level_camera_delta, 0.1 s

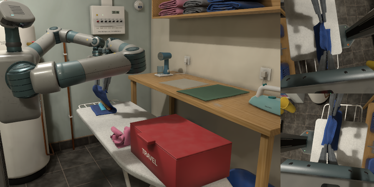R -208 335 1402, -25 96 12, 88 17 45, 5. L -276 336 1539, -3 95 -31, -88 -17 -45, 4. Base. Camera 1369, 0 25 97, 100 2 0

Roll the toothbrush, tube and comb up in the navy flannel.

R524498512501501497502 L523498512502500496498 B500500500
